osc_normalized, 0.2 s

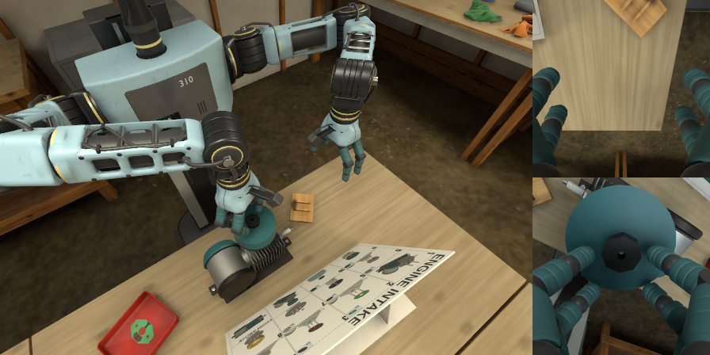R 429 -4 230, 0 0 -100, 51 -86 0, 41, tips 19 -29 131, 19 28 131, -19 28 131, -19 -28 131. L 411 267 215, 0 0 -100, -100 0 0, 100, tips 19 58 131, 19 -58 131, -19 -58 131, -19 58 131. Base. Camera 706 -87 723, -54 28 -79, 54 84 -7

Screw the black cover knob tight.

[0.000, 0.000, 0.000, 0.000, 0.000, 0.000, -0.24, 0.000, -0.025, 0.000, 0.000, 0.031, 0.000, 0.000, 0.027, 0.001, 0.000, -0.026, 0.000, 0.000, 0.000, 0.000, 0.000, 0.000, 0.000, -0.79, 0.000, 0.000, 0.000, 0.000, 0.000, 0.000, 0.000, 0.000, 0.000, 0.000, 0.000, 0.000, 0.000, 0.000, 0.000]
